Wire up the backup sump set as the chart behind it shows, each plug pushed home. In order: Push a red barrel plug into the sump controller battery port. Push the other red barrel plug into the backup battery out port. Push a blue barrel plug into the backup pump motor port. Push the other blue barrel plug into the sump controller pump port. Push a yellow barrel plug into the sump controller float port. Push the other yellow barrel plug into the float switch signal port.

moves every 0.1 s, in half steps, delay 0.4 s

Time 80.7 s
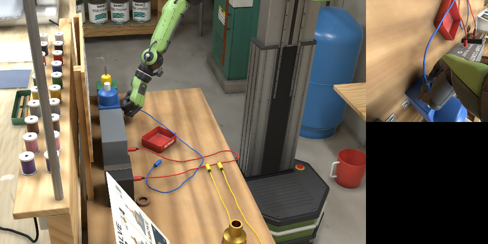C532 R445725627426566513521541411002t522535606i518558607m507546563r490543556e507625672

Rt498495500i499506500m500499503r500499502
R501500502500500500500t497496500m500499506r500499505
Rt497498500m500500506r500499505
Rt497499500m499500506r500499505
R503498500m499499505r500499505
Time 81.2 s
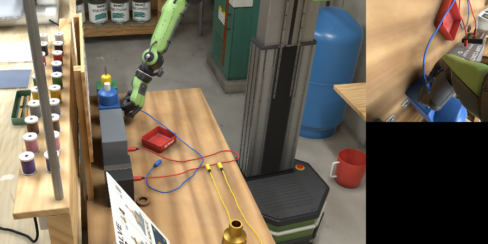C532 R446725627426566513521541411009t522530606i518563607m507545564r490543556e507625672

Rm500499504r500499504
R500498500500500500500m500500502r500499503
Rm500500501
Rm500500501
R506494501502502499500
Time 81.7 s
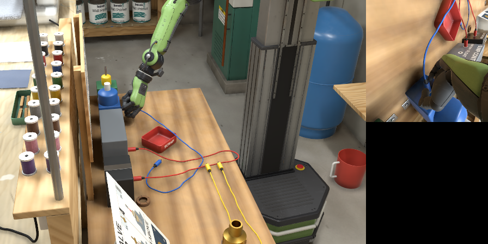C532 R446725627426566513521541411012t518527606i517566607m506544573r490541565e507624672

R514482499504502499500
R522470496508506504500
R528460496507514510500
R528458501505520516500
R524460502501522522500
R518462504498522524500
